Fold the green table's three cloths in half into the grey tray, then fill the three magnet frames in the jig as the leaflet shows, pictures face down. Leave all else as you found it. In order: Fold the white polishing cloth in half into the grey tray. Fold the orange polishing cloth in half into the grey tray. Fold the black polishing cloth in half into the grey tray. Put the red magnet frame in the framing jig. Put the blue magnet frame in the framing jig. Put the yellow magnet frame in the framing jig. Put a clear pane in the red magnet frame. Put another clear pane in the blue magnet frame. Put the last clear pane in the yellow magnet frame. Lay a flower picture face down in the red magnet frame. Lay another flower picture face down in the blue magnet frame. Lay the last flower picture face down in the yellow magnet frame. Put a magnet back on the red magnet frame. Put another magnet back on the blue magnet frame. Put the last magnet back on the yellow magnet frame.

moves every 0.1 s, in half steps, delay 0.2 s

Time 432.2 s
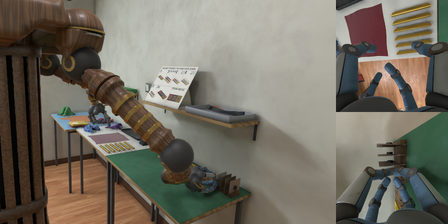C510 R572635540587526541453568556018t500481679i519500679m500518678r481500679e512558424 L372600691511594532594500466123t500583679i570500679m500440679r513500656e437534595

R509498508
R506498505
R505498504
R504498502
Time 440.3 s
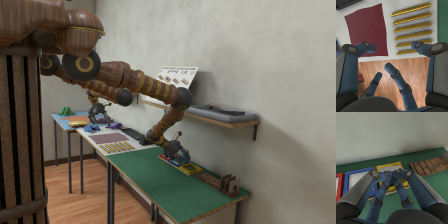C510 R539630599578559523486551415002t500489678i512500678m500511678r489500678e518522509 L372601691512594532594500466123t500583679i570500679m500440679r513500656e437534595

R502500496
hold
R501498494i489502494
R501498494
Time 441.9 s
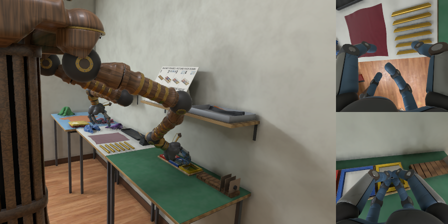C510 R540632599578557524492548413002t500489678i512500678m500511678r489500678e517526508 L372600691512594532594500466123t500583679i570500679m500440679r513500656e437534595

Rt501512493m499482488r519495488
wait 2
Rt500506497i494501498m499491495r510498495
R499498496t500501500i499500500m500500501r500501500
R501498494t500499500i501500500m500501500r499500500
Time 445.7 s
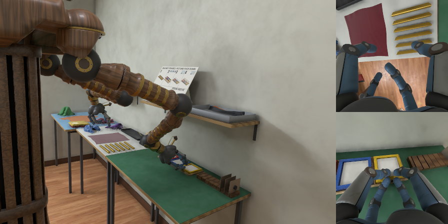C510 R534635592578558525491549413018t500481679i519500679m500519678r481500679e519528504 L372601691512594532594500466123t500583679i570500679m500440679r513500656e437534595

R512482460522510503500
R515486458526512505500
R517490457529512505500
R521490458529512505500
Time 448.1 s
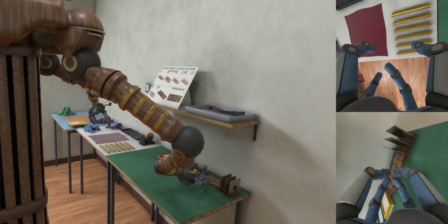C510 R561631542584532543452582531018t500481679i519500679m500519678r481500679e519549428 L372600691512594532594500466123t500583679i570500679m500440679r513500656e437534595

R527510456529512505500
R531510458526510505500
R534508471518508504500
R533508487511506501500
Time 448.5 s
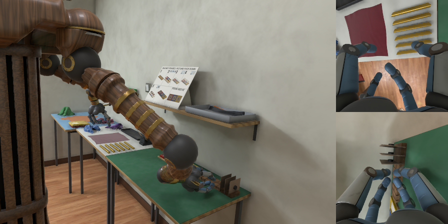C510 R567633534587527542453573550018t500481679i519500679m500519678r481500679e515553420 L372600691512594532594500466123t500583679i570500679m500440679r513500656e437534595

R527504499506502501500
R519500508
R513498510
R512498509
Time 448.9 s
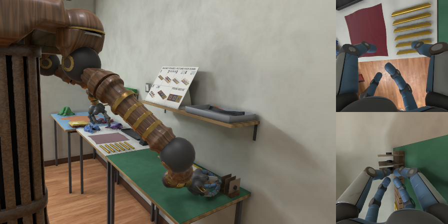C510 R574635532587525541453568556018t500481679i519500679m500519678r481500679e513555419 L373600691511594532594500466123t500583679i570500679m500440679r513500656e437534595

R512498509
R512498509
R510498510
R509498508
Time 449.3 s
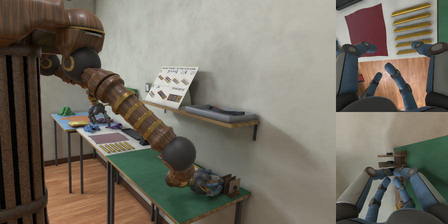C510 R577635534587525541454568556018t500481679i519500679m500519678r481500679e514555421 L373600691511594532594500466123t500583679i570500679m500440679r513500656e437534595

R506498505
R505496504e507496512
R502496503
hold
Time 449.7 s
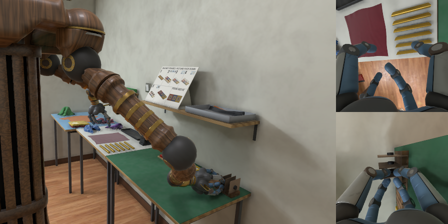C510 R579635535587525541453568556018t500481679i519500679m500519678r481500679e515554423 L373600691511594532594500466123t500583679i570500679m500440679r513500656e437534595

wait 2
R500498500
Rt500506500i495500500m500496501r505500500
R499498498500498500500
R499498498500496500500t500506500i495500500m500495500r506500500
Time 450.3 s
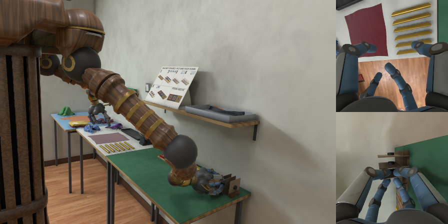C510 R580635536587525541453568556017t500482679i518500679m500519679r481500679e515554423 L372600691511594532594500466123t500583679i570500679m500440679r513500656e437534595

R499498498500492500500t500506499i494500499m500493499r506500499
R499498498500490500500t500501499i494500499m500494499r501500499
R500498497500490500500t500503498i496500498m501496498r505499497
R500498497500490500500t500508495i491500494m501490493r512499493
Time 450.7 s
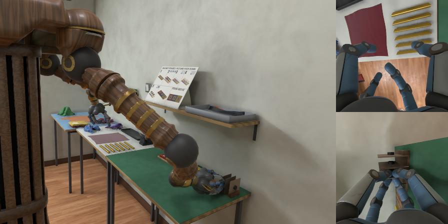C510 R580635536585526546451568554007t500487680i513500680m499514680r486501680e516552421 L372600691511594532594500466123t500583679i570500679m500440679r513500656e437534595

R500496497500490500500t500513493i485501490m501485490r518499490e497496487
R499496498500492500500t500513492i484501489m501483489r518499489e491506485
R498498497500494500500t500512493i484500490e487512487
Ri485500491r517498490e491510492
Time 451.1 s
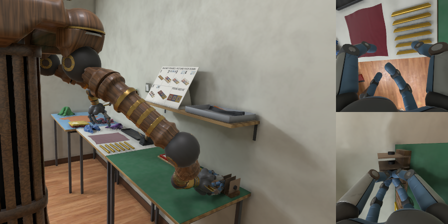C510 R580635535582526551447568550004t500489678i511500678m499512678r488501678e515551418 L373600691511594532594500466123t500583679i570500679m500440679r513500656e437534595

hold
hold
hold
hold
hold
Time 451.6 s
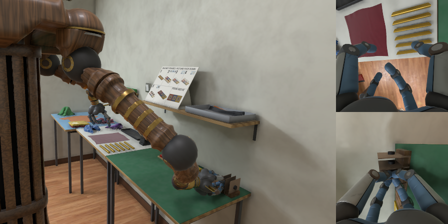C510 R580635535581526553446568550003t500489678i511500678m499512678r488501678e514552417 L372600691511594532594500466123t500583679i570500679m500440679r513500656e437534595

R496498501
hold
hold
Ri485501491m502484490r516497490
hold
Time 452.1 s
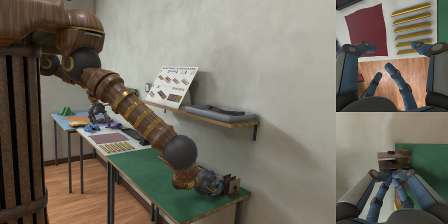C510 R580635535581526553446568550003t500489678i511500678m499512678r488501678e514552417 L373600691511594532594500466123t500583679i570500679m500440679r513500656e437534595

R497496500
R497488500
R496478498
R494462499
R490452503499498498500
R474458522495496496500m502484490r516496491
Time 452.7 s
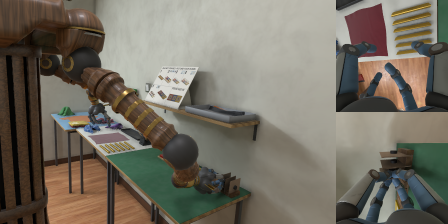C510 R579630535581526553446568550003t500489678i511500678m499512678r488501678e515550415 L373600691511594532594500466123t500583679i570500679m500440679r513500656e437534595

R460468543490496497500
R453478557488496497500
R451484558486496495500
R451488558484496495500
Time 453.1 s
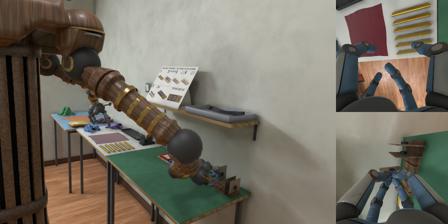C510 R572623543580528553446572543003t500489678i511500678m499512678r488501678e518547418 L372600691511594532594500466123t500583679i570500679m500440679r513500656e437534595

R454490558484494495500e522494564
R455492560481494495500
R455492560478492494500
R455492560475492494500
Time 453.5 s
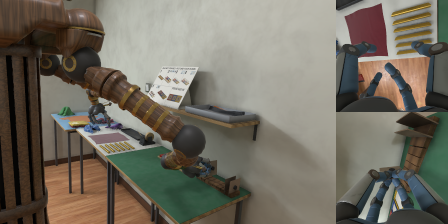C510 R562622556579532552447579531003t500489678i511500678m499512678r488501678e522546431 L373600691511594532594500466123t500583679i570500679m500440679r513500656e437534595

R457490559472492494500i485502491m503484490r516495490
R457492559471490492500
R459494557471490492500
R462494555471490492500
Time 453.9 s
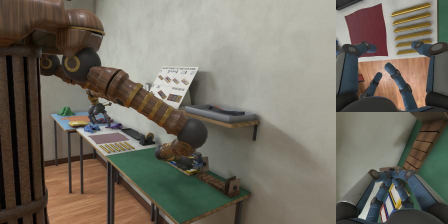C510 R553621569577539551450586510003t500489678i511500678m499512678r488501678e526543447 L372600691511594532594500466123t500583679i570500679m500440679r513500656e437534595

R462494552469490493500
R464494551469490493500
R464494551469490493500
R465494553471490492500
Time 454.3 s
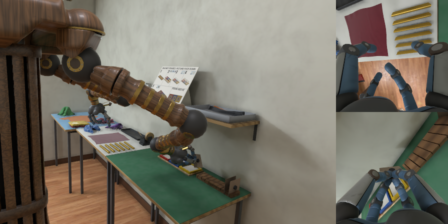C510 R545620581576545547456589486003t500489678i511500678m499512678r488501678e528538465 L372600691511594532594500466123t500583679i570500679m500440679r513500656e437534595

R463496557471490492500
R460498559469492493500r516494490
R460496559469492493500e476478597
R461496561472490494500e472478595
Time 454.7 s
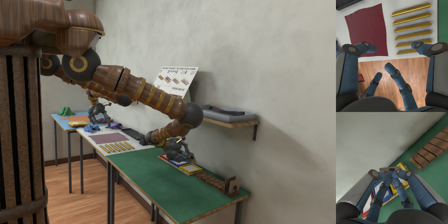C510 R537620594576551541463585463003t500489678i511500678m499512678r488501678e525534484 L372600691511594532594500466123t500583679i570500679m500440679r513500656e437534595

R459498562474490492500
R459500562474492492500
R459498562475492494500
R461500561476492496500
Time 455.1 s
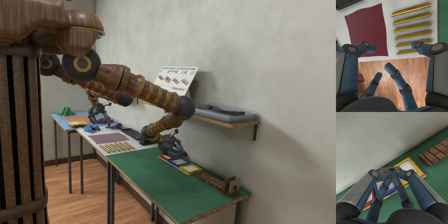C510 R529620606576554536470578445003t500489678i511500678m499512678r488501678e520531499 L372601691511594532594500466123t500583679i570500679m500440679r513500656e437534595

R461502561479492496500
R461502561481494495500
R463504559482494496500
R462504562482492496500t499512493r516493491
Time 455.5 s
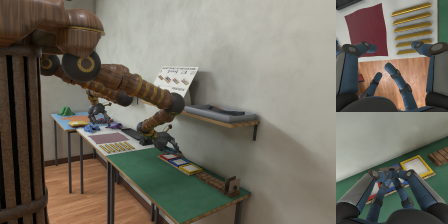C510 R519621622577557529477567429003t500489678i511500678m499512678r488501678e507529520 L372601691511594532594500466123t500583679i570500679m500440679r513500656e437534595

R464506561484492495500
R463510559485494497500
R464512558485494497500
R469514552489496496500
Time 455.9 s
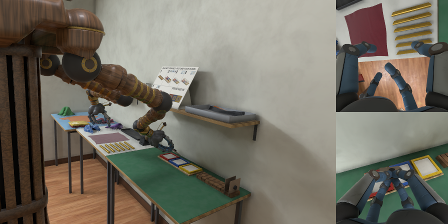C510 R511624636577559525483557420003t500489678i511500678m499512678r488500678e491531534 L372601691511594532594500466123t500583679i570500679m500440679r513500656e437534595

R475516542493496498500
R484514525
R493510513500498500500
R498506504
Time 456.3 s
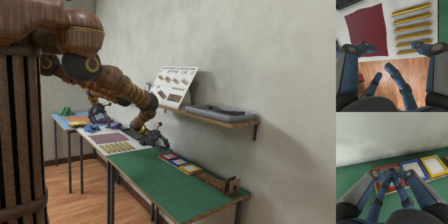C510 R506627646578559523486551415003t500489678i511500678m499512678r488500678e476534542 L372601691512594532594500466123t500583679i570500679m500440679r513500656e437534594

R497500500
hold
hold
Rt499512493i486503492m504484490r516492490
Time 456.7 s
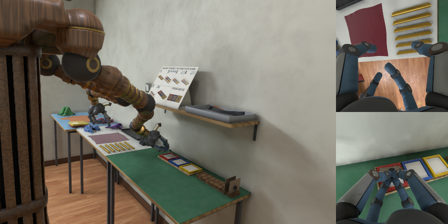C510 R505628647578559523486551415003t500489678i511500678m499512678r488500678e474534543 L372601691512594532594500466123t500583679i570500679m500440679r513500656e437534594

hold
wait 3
R502498496
hold
hold
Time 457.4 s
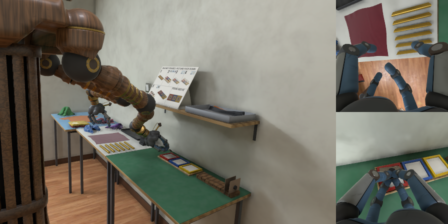C510 R506628647578559523486552415003t500489678i511500678m499512678r488500678e475534543 L372601691512594532594500466123t500583679i570500679m500440679r513500656e437534595

hold
R499500498
R499502498
R499502498
R500502497
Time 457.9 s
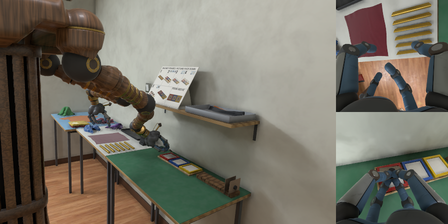C510 R506629647578559523486552415003t500489678i511500678m499512678r488500678e474535543 L372601691512594532594500466123t500583679i570500679m500440679r513500656e437534595

R499502496
R499502496
R500502497t499513492
R500502497
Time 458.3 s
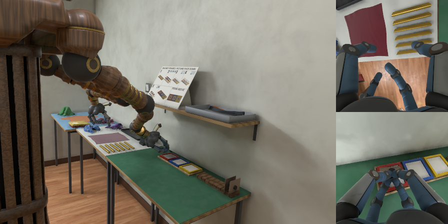C510 R506630647578559523486552415003t500489678i511500678m499512678r488500678e473536543 L372601691512594532594500466123t500583679i570500679m500440679r513500656e437534594

hold
R501498494
hold
R501496494
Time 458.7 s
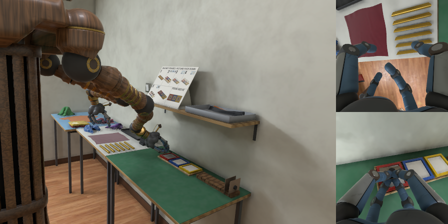C510 R506631647578559523486552415003t500489678i511500678m499512678r488500678e473536543 L372601691512594532594500466123t500583679i570500679m500440679r513500656e437534594

R501496494499498498500
R501498494498496497500e494498505
R501500494496496498500
R499500496496494498500
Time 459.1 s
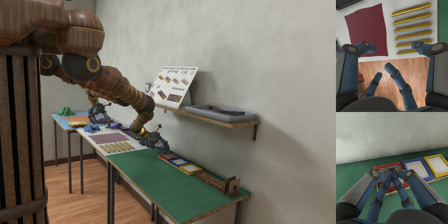C510 R506631646578558523487551415003t500489678i511500678m499512678r488500678e474536542 L372601691512594532594500466123t500583679i570500679m500440679r513500656e437534595

R500502497495494496500
R500502497495494496500
R500500497496494498500
R504500499498496497500
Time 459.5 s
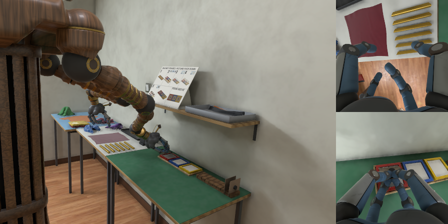C510 R506632646578558525493548412003t500489678i511500678m499512678r488500678e474535543 L372601691512594532594500466123t500583679i570500679m500440679r513500656e437534595

R506500501499498498500
R503498500t499513492r516491490
hold
hold
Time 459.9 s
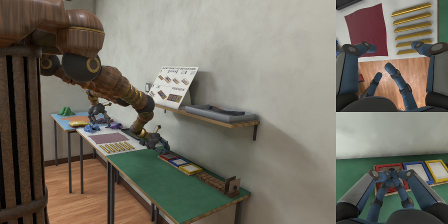C510 R507632647578557526495546412003t500489678i511500678m499512678r488500678e473536543 L372601691512594532594500466123t500583679i570500679m500440679r513500656e437534595

hold
Rt500507497i493502496m502492496r508496496
R501498494t500501500i499500500m500499500r501500500
Rt500499500i501500500m500501500r499500500
R502498493t500498499i502500499m500501499r499499499
R502496493t500498499i502500499m501502499r498499499
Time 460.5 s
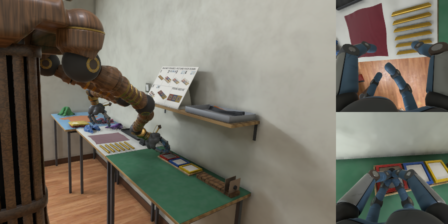C510 R507632647578557526495547412006t500488679i513499679m499513679r487501679e474535543 L372601691512594532594500466123t500583679i570500679m500440679r513500656e437534595

R498496494t500498499i503500499m501502499r498499499
R495494494t500495500i505501500m501505500r495499500
R495494494i505501501
R494492492i503500501m500503501
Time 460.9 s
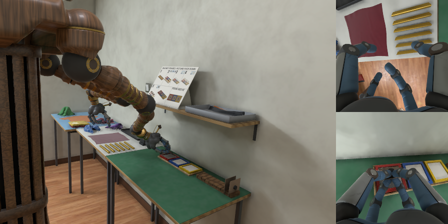C510 R507632646578557526495547412012t500484678i516499677m500516678r484500678e475535542 L372601691512594532594500466123t500583679i570500679m500440679r513500656e437534595

R491492492i501500501r499500500
R491492492
R493494491
R493498491
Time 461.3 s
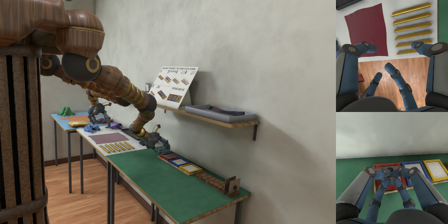C510 R505630645578557526495547412018t500481679i519500679m500519679r481500679e476534542 L372601691512594532594500466123t500583679i570500679m500440679r513500656e437534595

R494504492
R495506494
R495508494
R495508494
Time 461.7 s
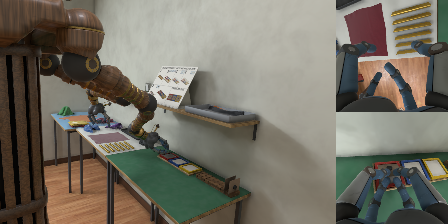C510 R504631644578557526495547412018t500481679i519500679m500519679r481500678e476535541 L372601691512594532594500466123t500583679i570500679m500440679r513500656e437534595

R495508494
R496508495
R496508495
R496506495
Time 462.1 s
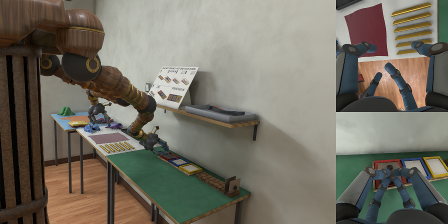C510 R503634643578557526495546412018t500481679i519500679m500519679r481500678e475536541 L372601691512594532594500466123t500583679i570500679m500440679r513500656e437534595

R496506495
R496506495
R495506494
R493502491
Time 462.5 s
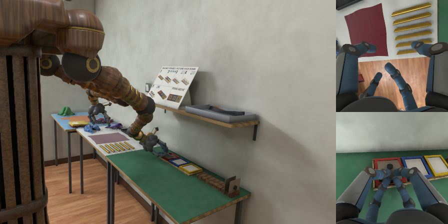C510 R503636643578557526495546412018t500481679i519500679m500519679r481500678e474537541 L372601691512594532594500466123t500583679i570500679m500440679r513500656e437534595

R491498489
R494496492
R492496493
R494496495
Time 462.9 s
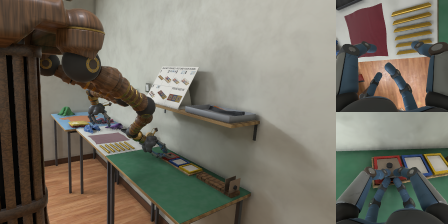C510 R501636641578557526495547412018t500481679i519500679m500519679r481500678e475538541 L372601691512594532594500466123t500583679i570500679m500440679r513500656e437534595

R496496495
hold
hold
hold
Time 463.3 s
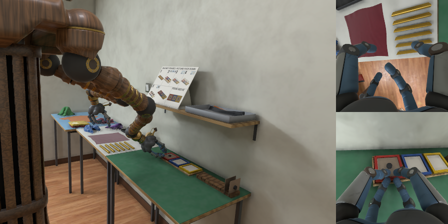C510 R500636641578557526495547412018t500481679i519500679m500519679r481500678e475538541 L372601691512594532594500466123t500583679i570500679m500440679r513500656e437534595

R500492490
R501486482503502500500
R508482471508504501500e533488487
R515482461512504503500
R522482450515506503500
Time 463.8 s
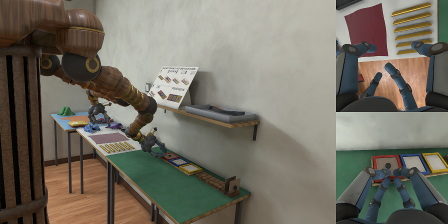C510 R500634639578557526494548412018t500481679i519500679m500519679r481500678e480536539 L372601691512594532594500466123t500583679i570500679m500440679r513500656e437534595

R527486444519508505500
R532488440522510506500
R533490441524510504500
R533492441524512504500
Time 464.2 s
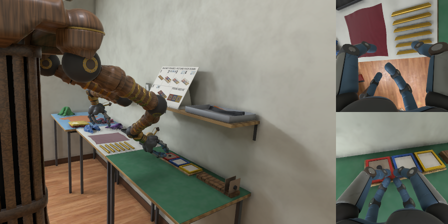C510 R505631628577556530488559420018t500481679i519500679m500519679r481500678e495534529 L372601691512594532594500466123t500583679i570500679m500440679r513500656e437534595

R534494443524512504500e545504450
R534496443524510504500
R536496442524510504500
R536496442524510504500
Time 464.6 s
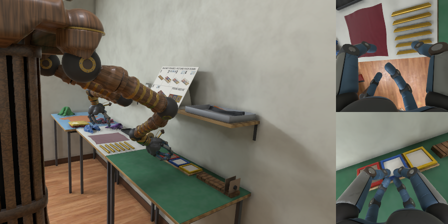C510 R513630616578553534480572434018t500481679i519500679m500519679r481500678e507535516 L372601691512594532594500466123t500583679i570500679m500440679r513500656e437534595

R536496442524510504500
R534498443524510504500
R534498443524510504500
R534498443522510506500
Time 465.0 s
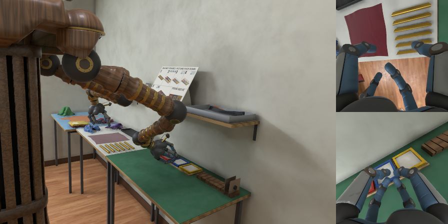C510 R520629605578550537473581447018t500481679i519500679m500519679r481500678e513537506 L372600691512594532594500466123t500583679i570500679m500440679r513500656e437534595

R537498443522510506500
R536500442522510503500
R534500443522510503500e516508442
R533500444521510504500
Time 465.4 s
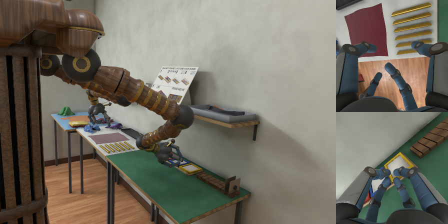C510 R529629591579546540465588467018t500481679i519500679m500519679r481500678e521540487 L372600691512594532594500466123t500583679i570500679m500440679r513500656e437534595

R535500445521508504500
R534502443521508504500
R536502442521510504500
R534502443521508504500
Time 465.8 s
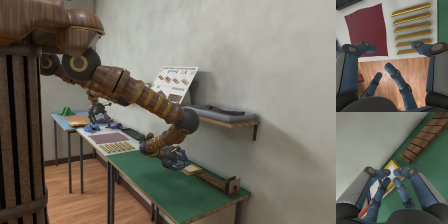C510 R537629579580542542461591484018t500481679i519500679m500519679r481500678e524542473 L372601691512594532594500466123t500583679i570500679m500440679r513500656e437534595

R535502445521508504500
R535502445521508504500
R533502444520508502500
R534502443520508502500
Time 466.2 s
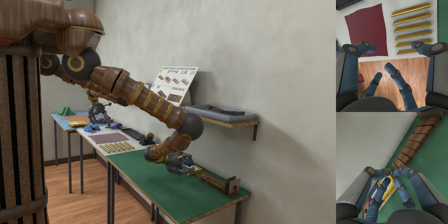C510 R544629568581539543457590499018t500481679i519500679m500519679r481500678e525543462 L372600691512594532594500466123t500583679i570500679m500440679r513500656e437534595

R535504445519508505500e500502447
R535504445519508505500e499500450
R534502446518508504500
R533504444518508504500
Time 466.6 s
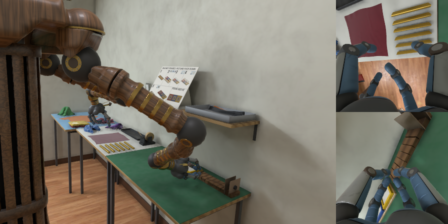C510 R553630555583535543454587518018t500481679i519500679m500519679r481500678e525544445 L372600691512594532594500466123t500583679i570500679m500440679r513500656e437534595

R534504443520508502500
R534504443520508502500e473526430
R535504445519508505500e465530426
R535504445519508505500
